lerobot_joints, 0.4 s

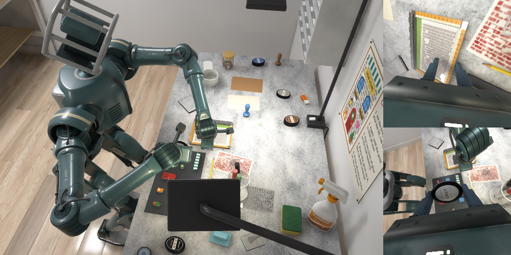R joints 95 69 -78 112 -49 73 -47, 396 -177 210, -2 71 -71, 100 1 -1, 69. L joints 106 -7 -125 71 -71 89 69, 475 33 30, 0 47 -88, 1 -88 -47, 40. Torso joints 271. Base. Camera 590 -864 1086, -14 67 -73, 98 19 -2
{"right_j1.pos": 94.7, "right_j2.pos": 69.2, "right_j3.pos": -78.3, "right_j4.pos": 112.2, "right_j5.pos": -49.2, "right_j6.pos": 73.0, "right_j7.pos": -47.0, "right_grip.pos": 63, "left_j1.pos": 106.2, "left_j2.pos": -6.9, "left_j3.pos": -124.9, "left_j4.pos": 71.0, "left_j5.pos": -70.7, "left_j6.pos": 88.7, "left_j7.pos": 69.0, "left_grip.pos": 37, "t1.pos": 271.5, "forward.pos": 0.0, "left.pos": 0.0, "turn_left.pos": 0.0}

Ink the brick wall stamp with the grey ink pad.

{"right_j1.pos": 94.7, "right_j2.pos": 69.2, "right_j3.pos": -78.3, "right_j4.pos": 112.2, "right_j5.pos": -49.2, "right_j6.pos": 73.0, "right_j7.pos": -47.0, "right_grip.pos": 56, "left_j1.pos": 106.7, "left_j2.pos": -7.7, "left_j3.pos": -124.1, "left_j4.pos": 70.0, "left_j5.pos": -70.1, "left_j6.pos": 89.8, "left_j7.pos": 68.7, "left_grip.pos": 73, "t1.pos": 271.6, "forward.pos": 0.0, "left.pos": 0.1, "turn_left.pos": 0.0}
